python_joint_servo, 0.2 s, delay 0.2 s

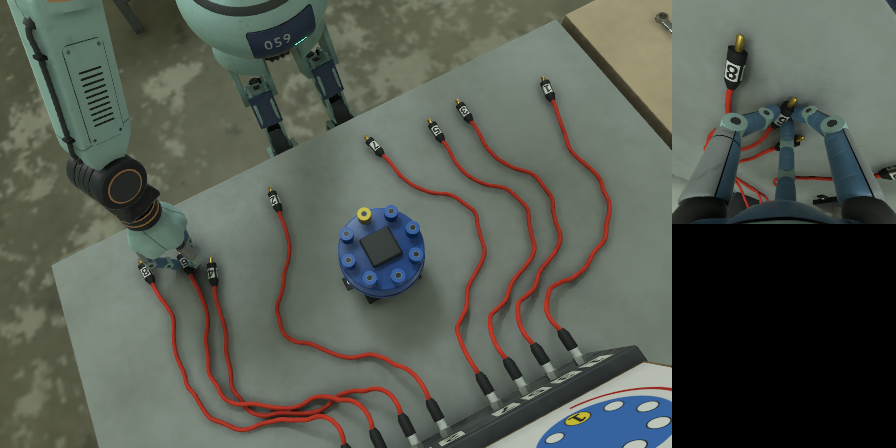R joints 40 44 100 22 20 -156, 414 -356 20, 18 -8 -98, -9 99 -10, 14, tips 0 -14 148, 11 12 149, -10 11 148. Torso joints 287. Base. Camera 762 -129 784, -34 5 -94, 44 89 -11
arm.servo_j([0.703, 0.772, 1.753, 0.392, 0.355, -2.722])
arm.gripper.move(0.014)
arm.move_thumb(0.000, -0.014, 0.148)
arm.move_index(0.011, 0.012, 0.149)
arm.move_middle(-0.010, 0.011, 0.148)
torso.move(0.287)
base.move(0.000, 0.000, 0.000)

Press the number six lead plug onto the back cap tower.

arm.servo_j([0.703, 0.773, 1.753, 0.389, 0.354, -2.720])
arm.gripper.move(0.024)
arm.move_thumb(0.000, -0.028, 0.145)
arm.move_index(0.019, -0.001, 0.145)
arm.move_middle(-0.017, -0.002, 0.144)
